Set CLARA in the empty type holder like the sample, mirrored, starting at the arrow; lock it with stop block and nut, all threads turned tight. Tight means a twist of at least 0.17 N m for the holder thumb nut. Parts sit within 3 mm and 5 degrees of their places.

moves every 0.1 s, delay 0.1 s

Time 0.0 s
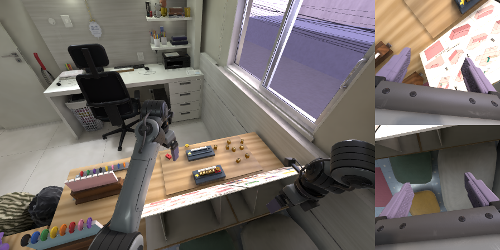C542 R585642297491599505596507528094e640545245 L479626342506600501584496446094e464604258 E485542

hold
R501490501503500498500
R501475502507500496500
R501462503510501494500
R502453503513501493500
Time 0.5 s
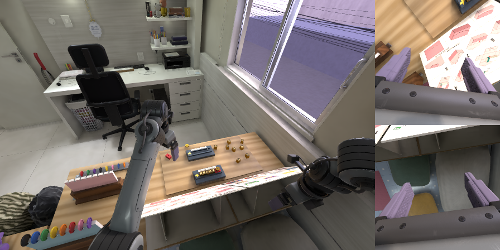C542 R585635297495599512596501528094e640544243 L479626342506600501584496446094e464604258 E485542

R502453503513501493500e494473478
R502459502511501494500e488466478
R501473502507500496500
R501489501
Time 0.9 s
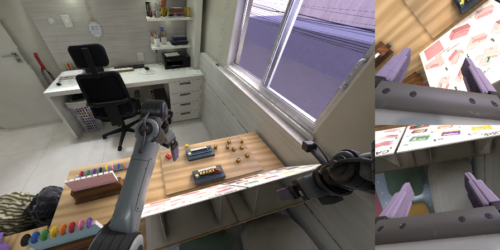C542 R586615298505595529596487526094e638532233 L479626342506600501584496446094e464604258 E485542

hold
hold
B501500501
B507499505
B516497511
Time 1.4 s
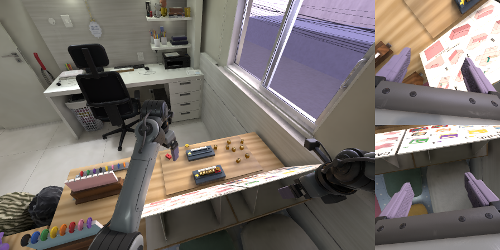C542 R586614298506595530596486526094e637530232 L479626342506600501584496446094e464604258 E485542

B528495519
B539493527
B548492533
B554491538
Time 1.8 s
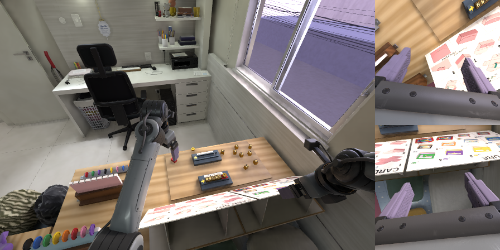C542 R583616308505595530595486527094e634532243 L476628351506600501584496447094e461606267 E485542

B559491541
B563490543
B565490545
B564491544
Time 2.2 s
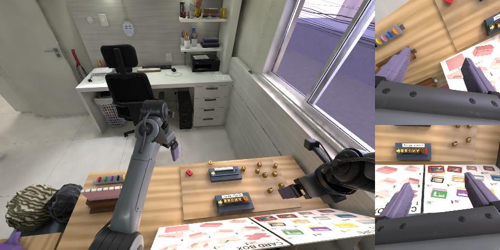C542 R580611310505595530595486528094e633527245 L473623351506600501585496448094e459601267 E485542

B561491542
B556491539
B550492535
B542493530
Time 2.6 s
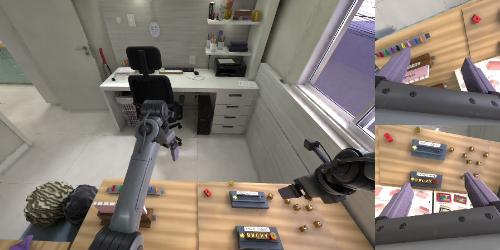C541 R582614312505595530595486529094e634530252 L474626352506600502586496449094e460604269 E485542

B533495523
B522496515
B509498508
hold
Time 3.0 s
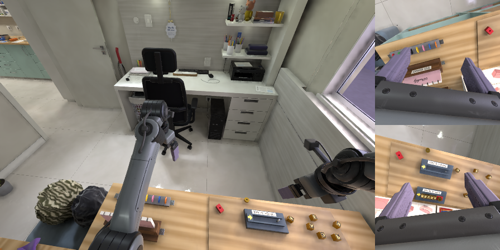C542 R583615308505595530595486527094e635531242 L476626350506600501585496447094e462605265 E485542

hold
hold
hold
hold
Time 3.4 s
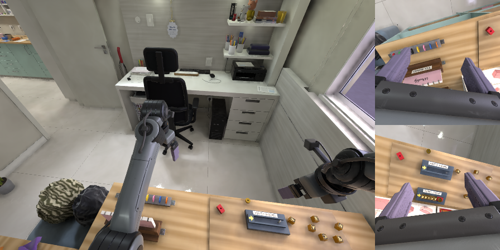C541 R585615305505595530595486526094e637530239 L478626348506600501584496446094e463604263 E485542

E497501
E482505
E455513
E421522
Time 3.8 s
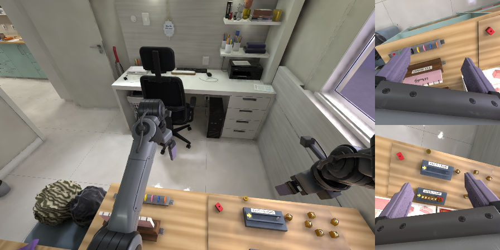C542 R584615307505595530595486528094e636530241 L476626347506600501585496448094e462604263 E481543

E390531
E368537
E356540
E357540
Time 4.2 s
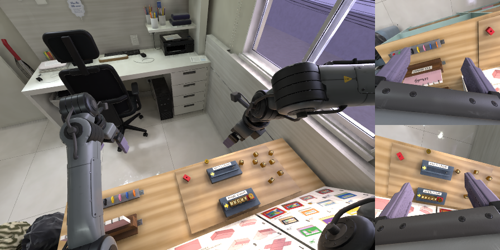C548 R545610335492595530576486564094e620526296 L430622328505600504599496487094e452600246 E451551

E369536
E393530
E426521
hold
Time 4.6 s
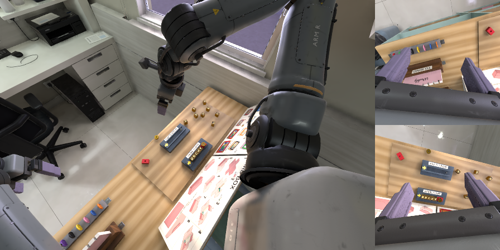C558 R478612340477595520527486595094e561528349 L386624271502600506590496544094e450601214 E424559

hold
hold
hold
hold
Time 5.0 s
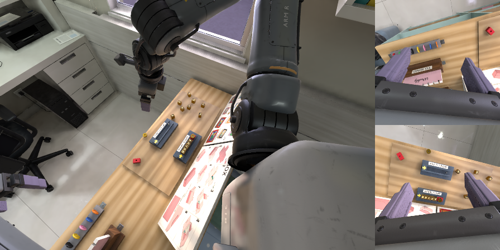C561 R466609339474595517514486598094e547524360 L383620258501600506583496556094e455598211 E419560

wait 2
R509506512501503500500
R519513524501505499500e520510503
R526517532501507499500e528506499
R530519538502508499500e532505496
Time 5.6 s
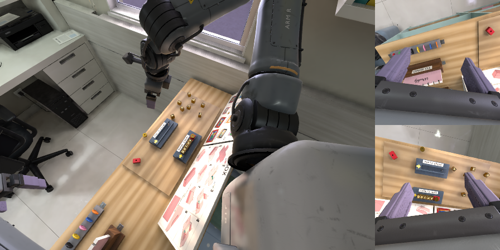C561 R471612346476595519519485597094e551527361 L383620258501600506583496556094e455598211 E419560

R532522540502508499500e530505494
R532525539502509498500
R531529537502509498500
R529533535502508499500
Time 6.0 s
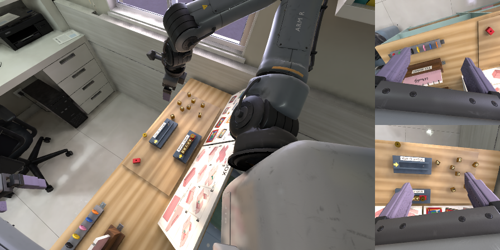C561 R484623363481595524531482594094e564529359 L383620258501600506583496556094e455598211 E419560

R526537531502507499500
R523541528502506498500
R520545524501505499500
R518545521501505499500
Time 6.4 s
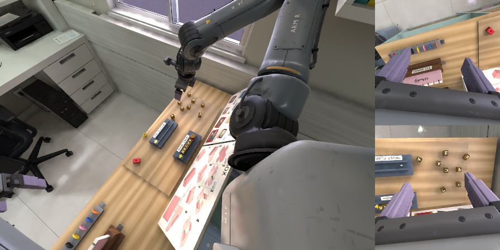C561 R495640377485595528539480590094e567531359 L383620258501600506583496556094e455598211 E419560

R515540517501504499500
R511531513501503499500
R506517507
hold
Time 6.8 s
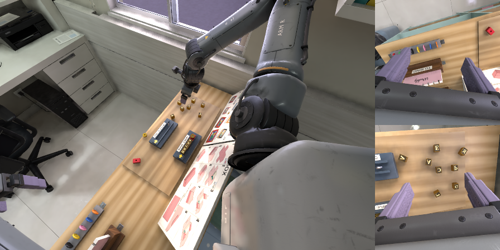C561 R501656384488595530544478587094e563538364 L383620258501600506583496556094e455598211 E419560

R500500500
hold
R500501500500503500460
R501510503497516500460
R503521505493531499460
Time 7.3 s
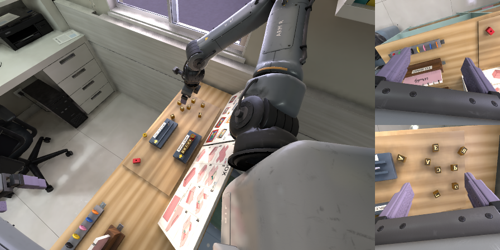C561 R501656384489595530546478586094e563538364 L383620258501600506583496556094e455598211 E419560

R503527506491541499500
R502529506491545500500
R502530505492546502460
R502530505492546504473
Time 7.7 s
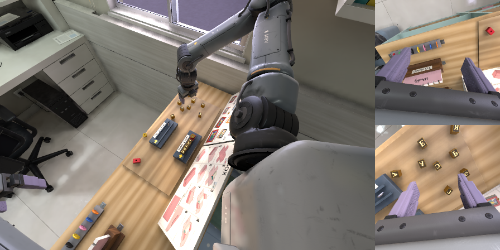C561 R502667386504598520585486550064e556551370 L383620258501600506583496556094e455598211 E419560

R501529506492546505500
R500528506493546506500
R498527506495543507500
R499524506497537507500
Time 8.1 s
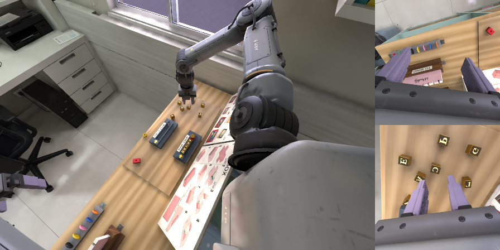C561 R503682389505600503597496475037e552563372 L383620258501600506583496556094e455598211 E419560

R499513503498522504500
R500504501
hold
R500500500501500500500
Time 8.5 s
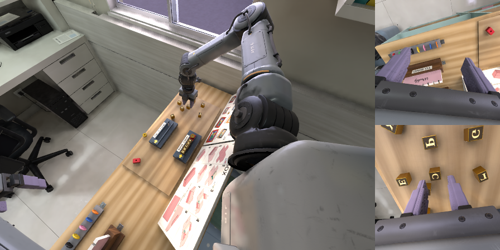C561 R502687390500600499587500450037e552564372 L383620258501600506583496556094e455598211 E419560

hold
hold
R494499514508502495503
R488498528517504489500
